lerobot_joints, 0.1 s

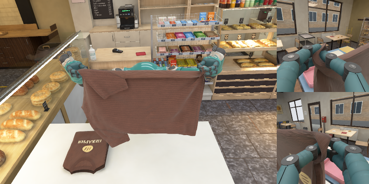R joints 95 64 -17 61 100 -60 71, 623 -292 1520, 77 64 0, 64 -77 0, 0, tips 0 -7 146, 12 5 147, -12 2 146. L joints 98 73 -36 68 -74 49 -102, 624 291 1517, 83 -56 -1, -56 -83 0, 0, tips 0 2 145, 12 -10 150, -12 -13 143. Torso joints 486. Base. Camera 1416 41 1910, -84 -7 -54, -4 100 -5
{"right_j1.pos": 94.6, "right_j2.pos": 64.2, "right_j3.pos": -17.5, "right_j4.pos": 60.8, "right_j5.pos": 100.0, "right_j6.pos": -60.5, "right_j7.pos": 70.6, "right_grip.pos": 0, "right_thumb_x.pos": 0.0, "right_thumb_y.pos": -7.0, "right_thumb_z.pos": 145.8, "right_index_x.pos": 11.5, "right_index_y.pos": 4.6, "right_index_z.pos": 147.4, "right_middle_x.pos": -11.5, "right_middle_y.pos": 2.2, "right_middle_z.pos": 146.2, "left_j1.pos": 98.2, "left_j2.pos": 73.1, "left_j3.pos": -35.6, "left_j4.pos": 68.0, "left_j5.pos": -74.4, "left_j6.pos": 48.7, "left_j7.pos": -101.9, "left_grip.pos": 0, "left_thumb_x.pos": 0.0, "left_thumb_y.pos": 1.6, "left_thumb_z.pos": 144.7, "left_index_x.pos": 11.5, "left_index_y.pos": -10.2, "left_index_z.pos": 149.7, "left_middle_x.pos": -11.5, "left_middle_y.pos": -13.1, "left_middle_z.pos": 143.2, "t1.pos": 485.9, "forward.pos": 0.0, "left.pos": 0.0, "turn_left.pos": 0.0}

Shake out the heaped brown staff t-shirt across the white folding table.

{"right_j1.pos": 94.6, "right_j2.pos": 64.2, "right_j3.pos": -17.6, "right_j4.pos": 60.8, "right_j5.pos": 99.9, "right_j6.pos": -60.4, "right_j7.pos": 70.7, "right_grip.pos": 0, "right_thumb_x.pos": 0.0, "right_thumb_y.pos": 21.9, "right_thumb_z.pos": 127.8, "right_index_x.pos": 11.5, "right_index_y.pos": -19.4, "right_index_z.pos": 133.9, "right_middle_x.pos": -11.5, "right_middle_y.pos": -18.7, "right_middle_z.pos": 134.3, "left_j1.pos": 98.1, "left_j2.pos": 73.1, "left_j3.pos": -35.4, "left_j4.pos": 67.7, "left_j5.pos": -74.2, "left_j6.pos": 48.9, "left_j7.pos": -102.3, "left_grip.pos": 0, "left_thumb_x.pos": 0.0, "left_thumb_y.pos": -23.9, "left_thumb_z.pos": 127.8, "left_index_x.pos": 11.5, "left_index_y.pos": 21.4, "left_index_z.pos": 133.2, "left_middle_x.pos": -11.5, "left_middle_y.pos": -4.6, "left_middle_z.pos": 139.7, "t1.pos": 486.0, "forward.pos": 8.6, "left.pos": 28.9, "turn_left.pos": 0.0}
